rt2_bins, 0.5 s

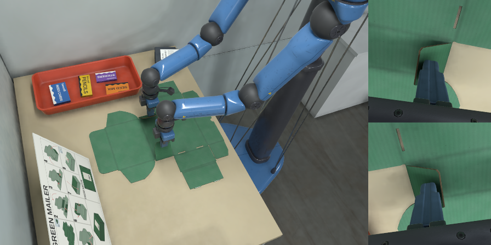R 567 -27 843, 0 0 -100, -8 100 0, 0. L 554 146 843, 0 0 -100, -8 100 0, 0. Base. Camera 794 851 1996, -25 -55 -80, -95 31 8

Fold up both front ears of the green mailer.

0 84 81 159 121 128 128 254 76 167 159 135 128 128 255 127 128 128
